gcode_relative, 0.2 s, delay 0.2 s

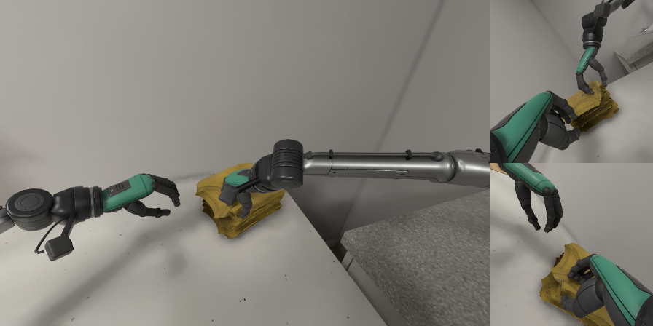R 508 4 926, 7 6 -100, 80 59 9, 36, tips 15 23 124, 21 73 125, 4 76 125, -12 73 122, -28 75 109. L 504 166 939, 33 -46 -82, -49 66 -57, 16, tips 15 -31 124, 21 -62 125, 4 -62 125, -13 -63 122, -27 -65 110. Base. Head -2 22. Camera 173 -3 1270, 85 -3 -53, -3 -100 1

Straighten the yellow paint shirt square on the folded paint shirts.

T1 G91 G1 X1.7 Y0.9 Z0.5 A0.0 B0.0 C0.0 S32.4
T1 M100 (thumb) -0.6 -5.1 1.4
T1 M100 (index) 0.0 0.9 0.1
T1 M100 (middle) 0.0 -2.0 -0.1
T2 G91 G1 X0.0 Y0.0 Z0.0 A0.0 B0.0 C0.0 S16.2
